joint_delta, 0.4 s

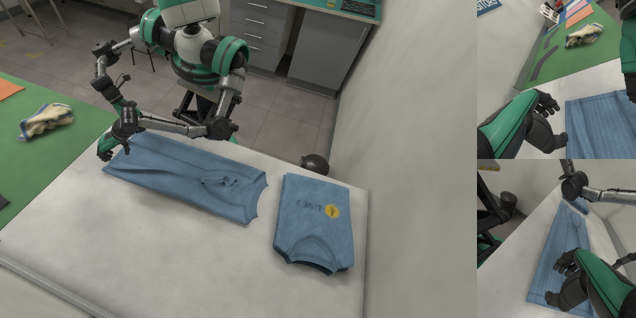R joints 64 49 -58 115 92 -72 -36, 416 -68 77, 0 -1 -100, -4 100 -1, 45, tips 15 17 124, 21 76 125, 4 77 125, -13 78 121, -28 80 109. L joints 64 17 -35 86 55 -85 -13, 594 33 132, -1 0 -100, -60 80 0, 45, tips 15 -17 124, 21 -77 125, 4 -76 125, -13 -78 122, -28 -80 109. Torso joints 208. Base. Camera 820 665 856, -53 -26 -81, -53 85 7

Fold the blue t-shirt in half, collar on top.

R491497494495496505486501t500500500i500500500m500500500r500500500l500500500 L540429474348534543359501t500500500i500500500m500500500r500500500l500500500 B500500500
